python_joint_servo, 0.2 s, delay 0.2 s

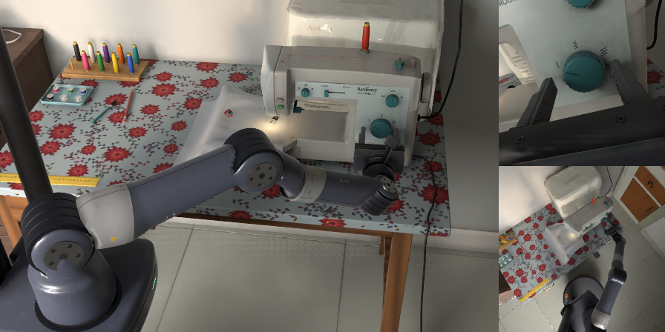R joints -32 89 30 -74 -63 -123, 603 565 135, -1 100 0, 100 1 1, 66. Torso joints 482. Camera 571 -722 1077, -17 76 -63, 98 18 -5
arm.servo_j([-0.560, 1.546, 0.531, -1.283, -1.098, -2.155])
arm.gripper.move(0.066)
torso.move(0.482)

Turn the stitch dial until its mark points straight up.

arm.servo_j([-0.578, 1.573, 0.468, -1.287, -1.070, -2.123])
